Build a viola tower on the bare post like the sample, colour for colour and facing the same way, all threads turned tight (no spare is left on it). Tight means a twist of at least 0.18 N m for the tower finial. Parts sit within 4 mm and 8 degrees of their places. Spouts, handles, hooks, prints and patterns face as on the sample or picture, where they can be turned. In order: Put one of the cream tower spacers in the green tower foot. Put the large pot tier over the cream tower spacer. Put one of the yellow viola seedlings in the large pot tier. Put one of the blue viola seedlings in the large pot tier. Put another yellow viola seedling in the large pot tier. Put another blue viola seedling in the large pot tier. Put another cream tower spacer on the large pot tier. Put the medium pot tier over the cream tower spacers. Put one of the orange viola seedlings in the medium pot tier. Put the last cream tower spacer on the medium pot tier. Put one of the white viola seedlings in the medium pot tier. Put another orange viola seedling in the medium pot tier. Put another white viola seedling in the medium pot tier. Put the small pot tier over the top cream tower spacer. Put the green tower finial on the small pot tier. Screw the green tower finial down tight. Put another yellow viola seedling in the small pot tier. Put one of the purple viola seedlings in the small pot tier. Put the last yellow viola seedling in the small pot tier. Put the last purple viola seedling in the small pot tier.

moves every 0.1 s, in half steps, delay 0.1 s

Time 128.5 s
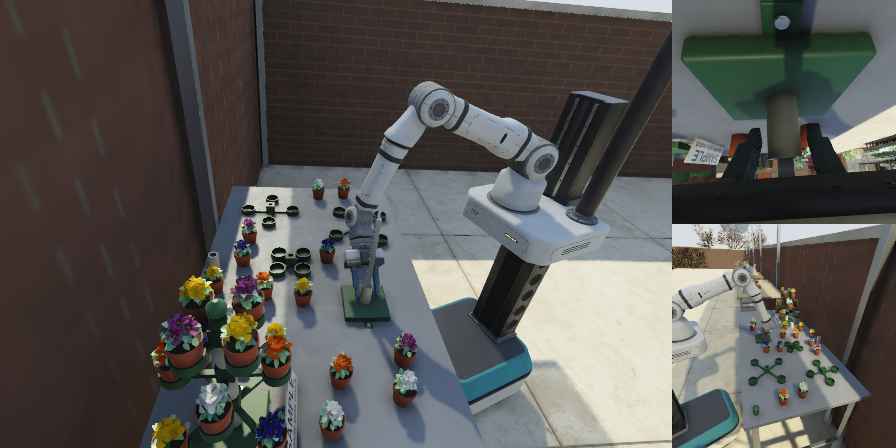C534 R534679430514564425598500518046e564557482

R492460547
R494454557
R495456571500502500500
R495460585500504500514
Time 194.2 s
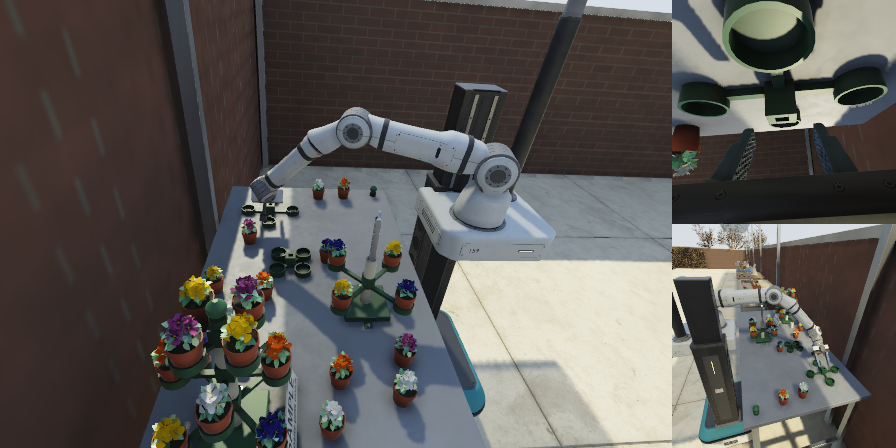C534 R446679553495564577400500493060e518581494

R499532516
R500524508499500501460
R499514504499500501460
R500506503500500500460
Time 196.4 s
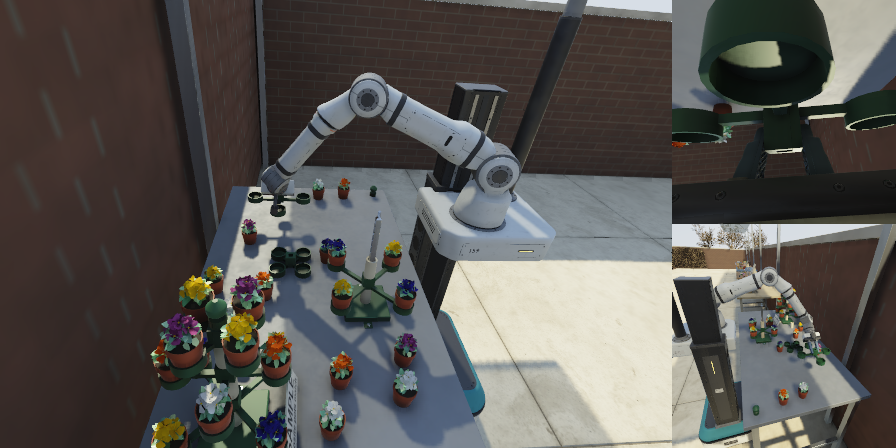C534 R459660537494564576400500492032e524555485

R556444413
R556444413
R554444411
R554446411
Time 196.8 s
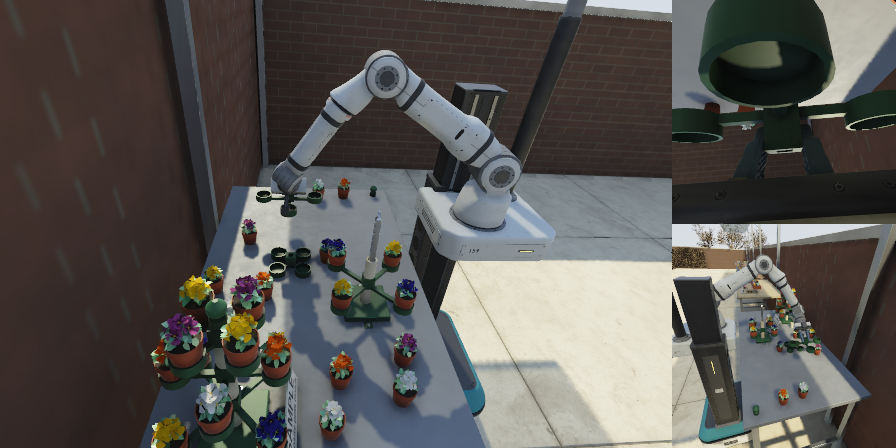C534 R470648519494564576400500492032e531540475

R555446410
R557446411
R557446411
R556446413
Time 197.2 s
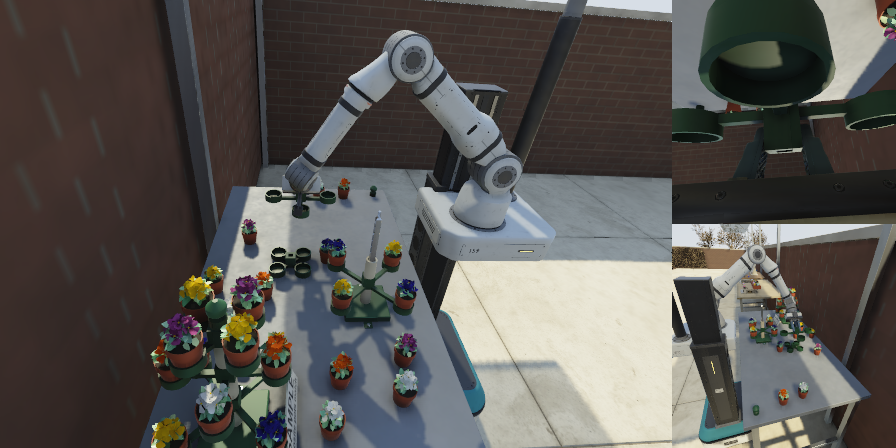C534 R481638502494564576400500492032e541528465

R556446413
R557446411
R558446412
R560448414
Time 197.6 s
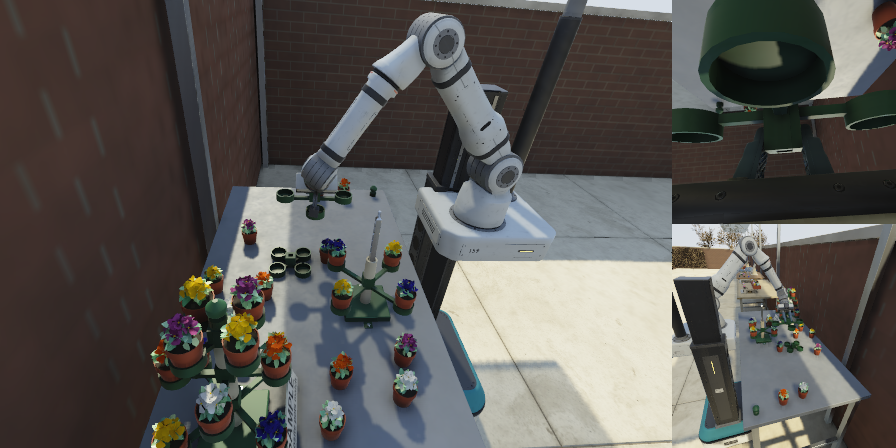C534 R493627485494564576400500492032e552519457

R560448414
R561448412
R563448414
R564448415
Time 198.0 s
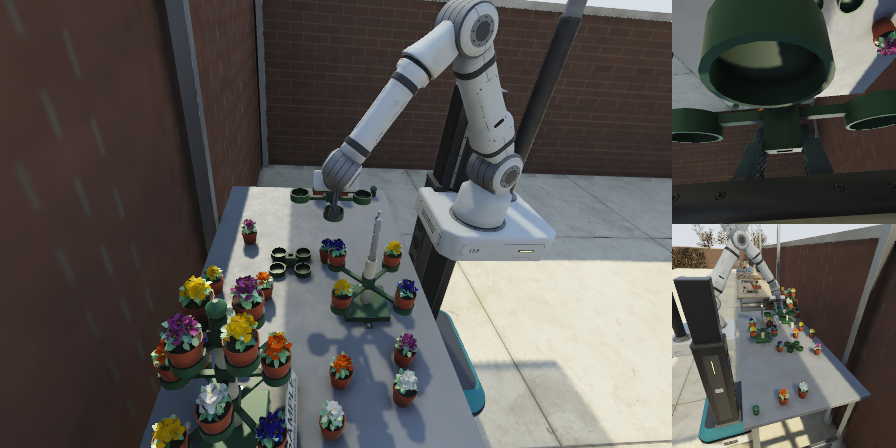C534 R505616468494564576400500492032e564512451

R566450416
R568452416
R570456418
R567462423
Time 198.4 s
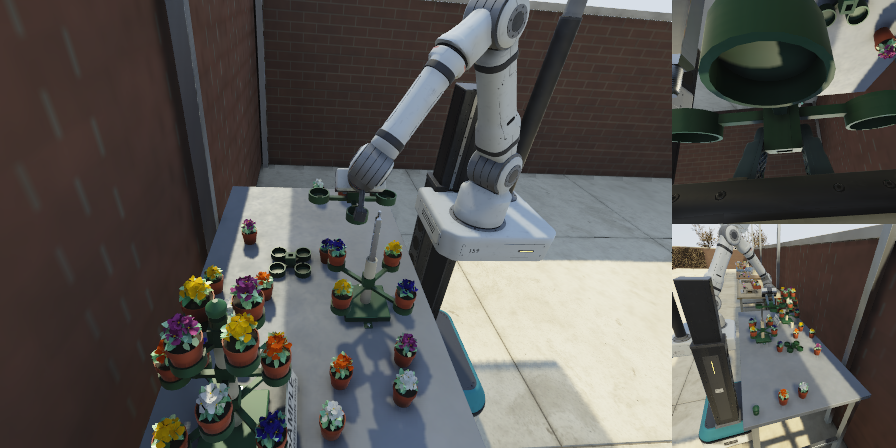C534 R519607451494564576400500492032e576506447

R563470431
R554480444
R542490457
R524496476
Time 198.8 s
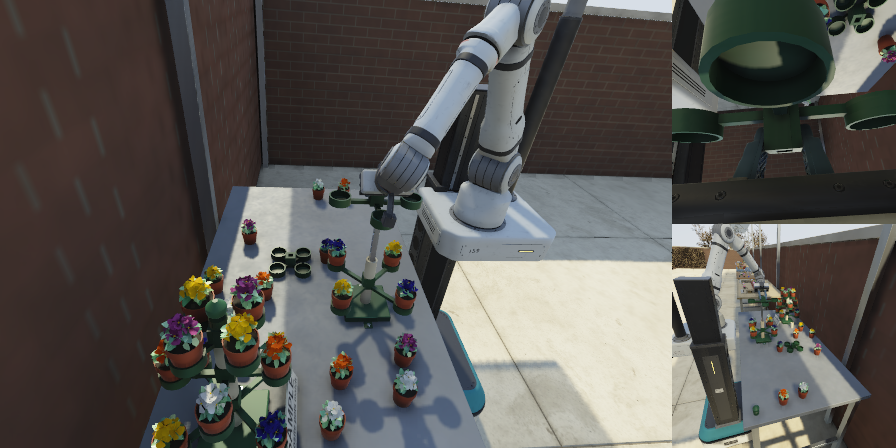C534 R531601439494564576400500492032e585504444

hold
hold
hold
R499510499
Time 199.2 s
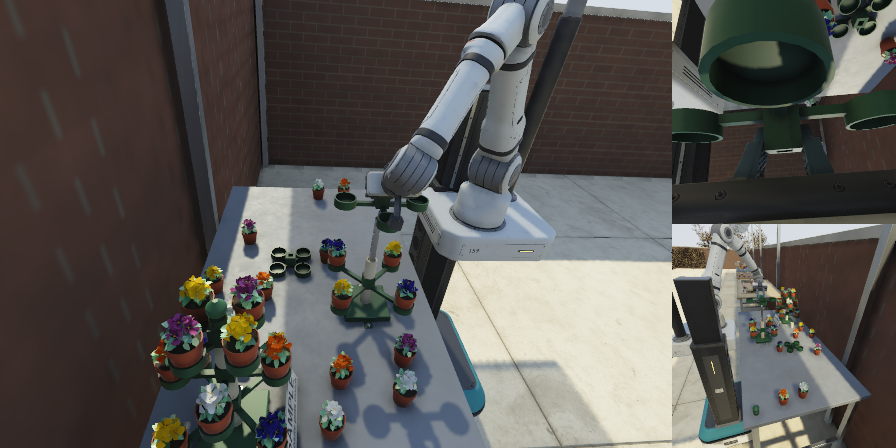C534 R533601437494564576400500493032e586504443

R499522499
R500530500
R500532500
R500532500
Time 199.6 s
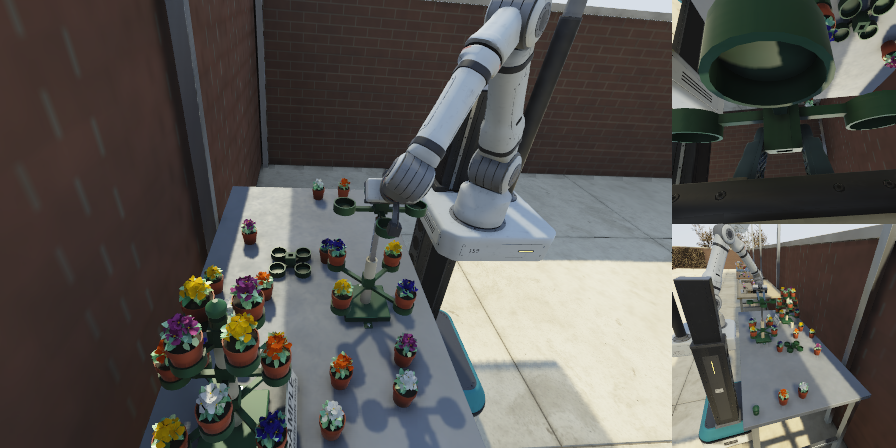C534 R533606437494564576400500493032e584505442

R500532500
R500534500
R501538499
R501548499
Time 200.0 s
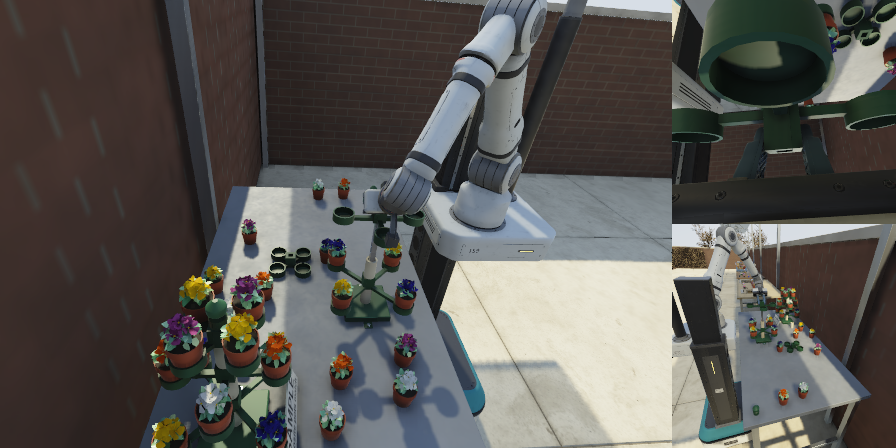C534 R533612437494564576400500493032e582507439

R500560500
R500568500
R500572500
R500568500
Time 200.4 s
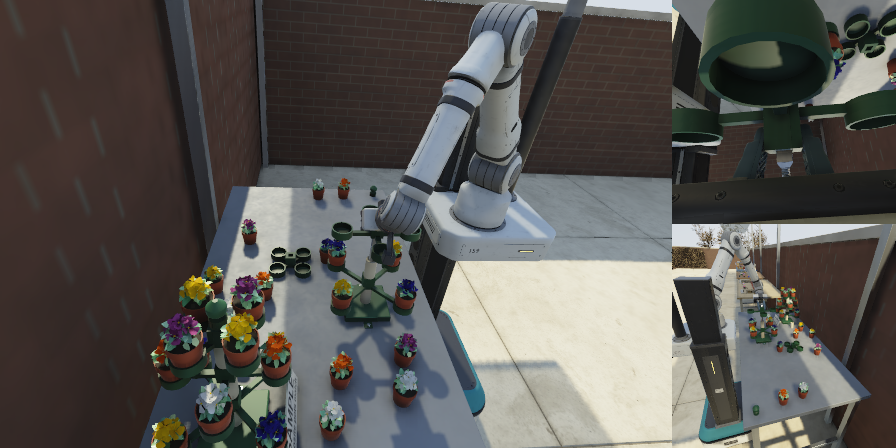C534 R533625437494564576400500493032e576512433

R500560500
R500550500
R500544500
R500536500
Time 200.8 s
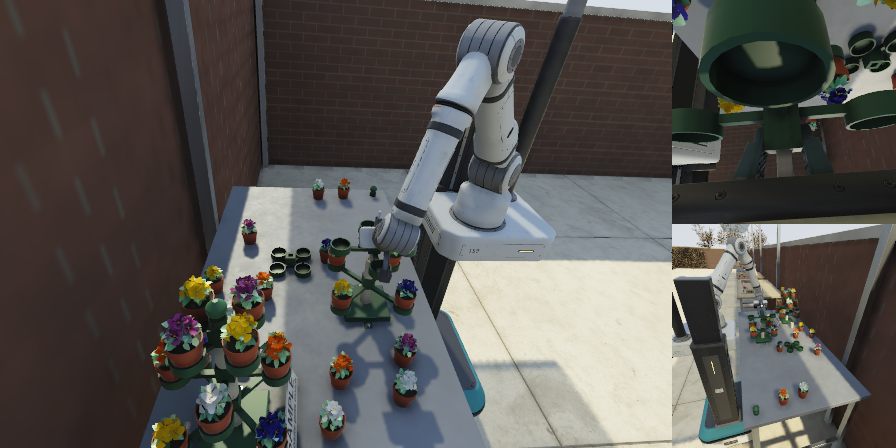C534 R533637437494564576400500493032e570519427

R500528500
R500520500
R500514500500500500514
R500508500
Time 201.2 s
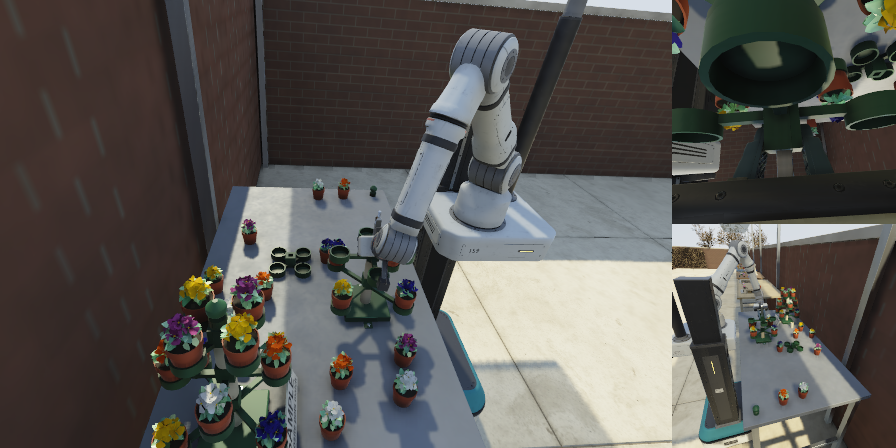C534 R533642437494564576400500493032e567523424

hold
hold
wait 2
R501486484
R503472467
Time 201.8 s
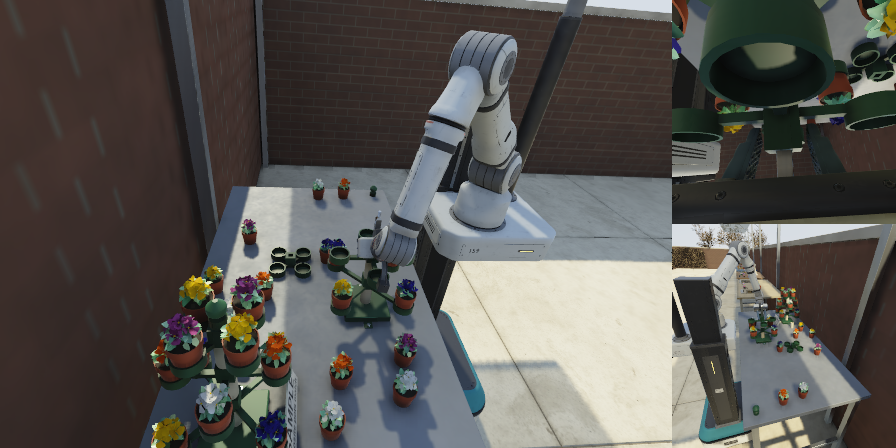C534 R533643437494564576400500493046e567523423

R503460452496500502500
R501458449492502500500
R481464453490504499500
R460476461487508499532
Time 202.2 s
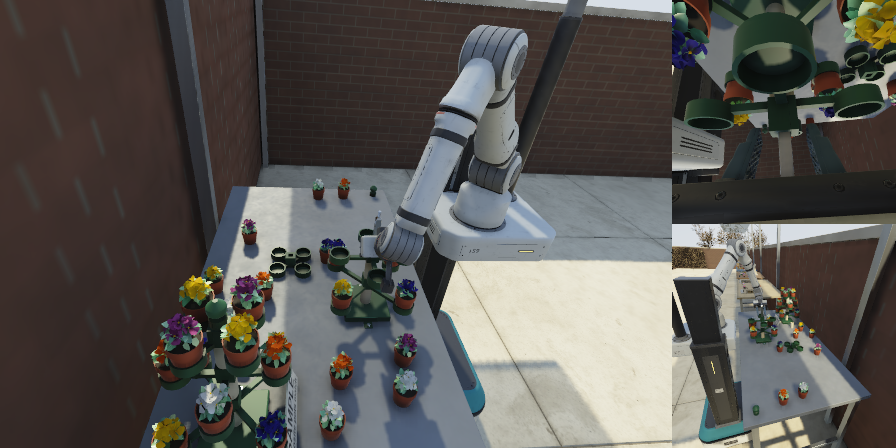C534 R533636429494566575400499493046e571520424

R429490468482510499500
R407500477476512500500
R392510485473512500500
R388520487469514501500
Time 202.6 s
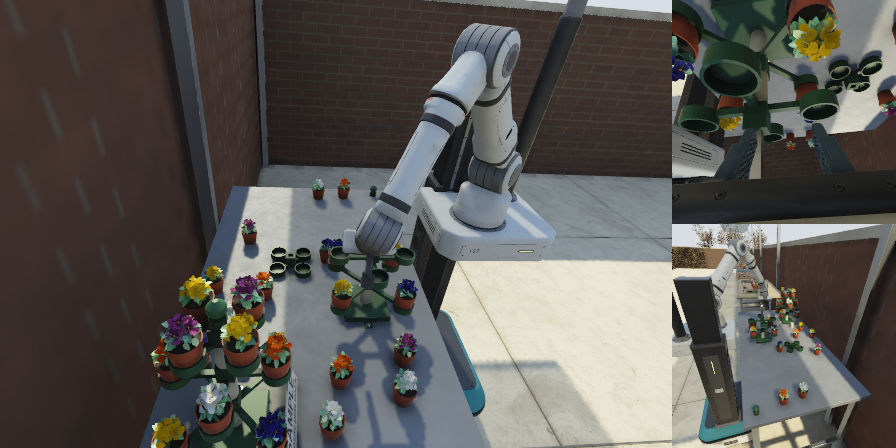C534 R521633422499575566400500500062e567521426

R391528492465516503500
R395534502463518504500
R404542513462518506500
R409550520464518507500
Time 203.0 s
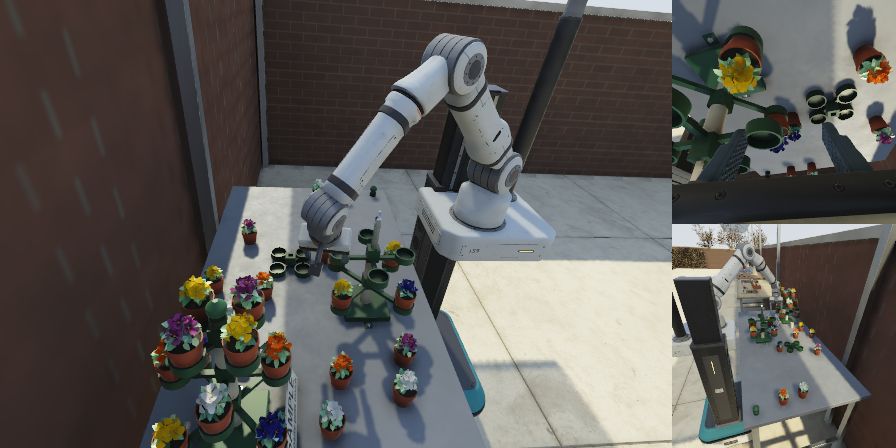C534 R500638420505588547401500511078e555527432

R411556529465518509500
R411558538465516509500
R413560542466516510500
R416560545469514510500
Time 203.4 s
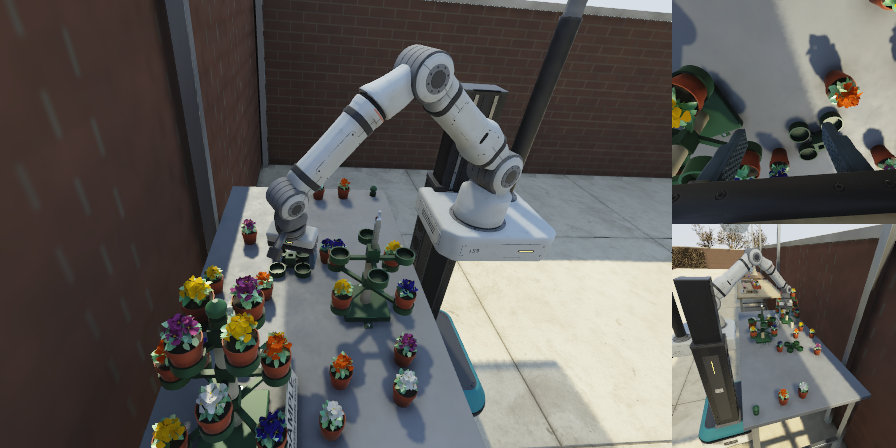C534 R481649425506597524403500523078e544533441

R420560543475512510500
R427554542479510508500
R442544534483508506500
R457532526487506505500
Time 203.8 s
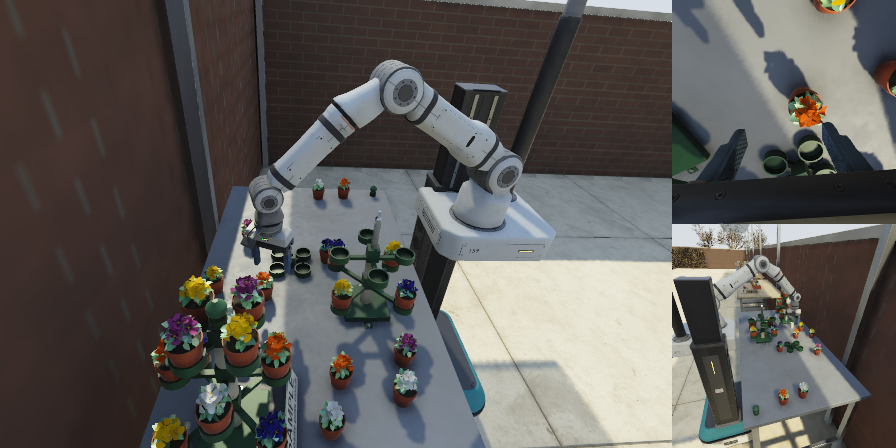C534 R465660434502600505405500531078e533543450

R477518514
hold
hold
hold
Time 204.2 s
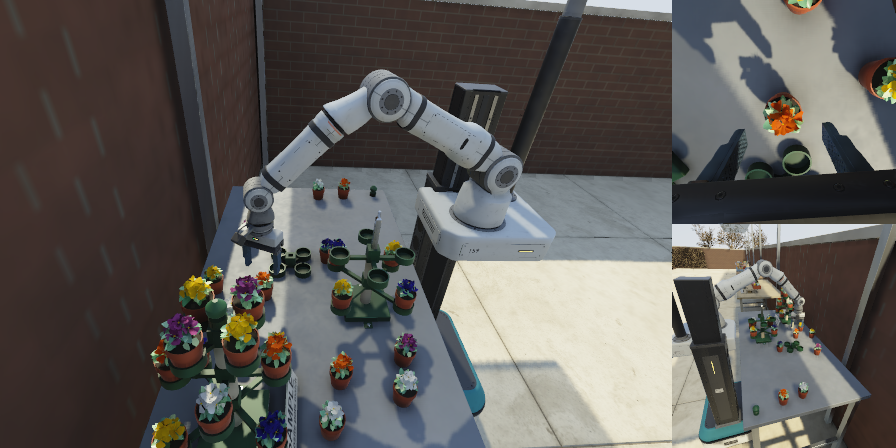C534 R459665437500600500406500534078e529548453

hold
R500514500
R501532499
R501550499
